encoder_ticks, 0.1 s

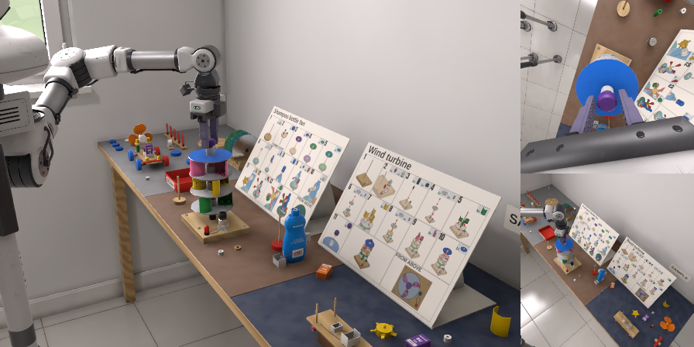R joints -42 114 83 99 65 92 -165, 719 -103 251, 0 -1 -100, 96 26 0, 39. Torso joints 595. Base. Camera -275 -1141 698, 71 61 -35, 65 -76 0
1576,3345,2997,3173,2788,3096,175,39,595,0,0,2048

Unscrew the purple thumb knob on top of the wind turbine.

1576,3344,2996,3173,2789,3098,186,44,595,0,0,2048
